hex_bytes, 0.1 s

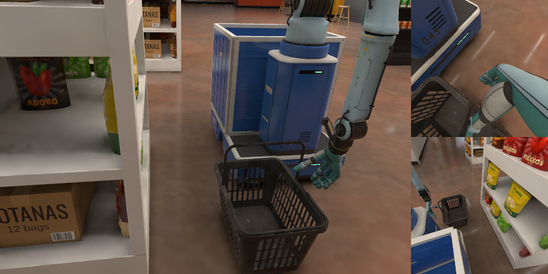R 407 637 955, -67 74 10, 71 60 37, 114, tips 17 -13 147, 25 124 148, 5 125 149, -15 125 145, -33 123 122. Camera 892, 2 46 89, 100 -3 0

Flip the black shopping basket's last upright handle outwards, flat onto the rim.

8B685C862800800800000800800800800800800800800800800800800800800800
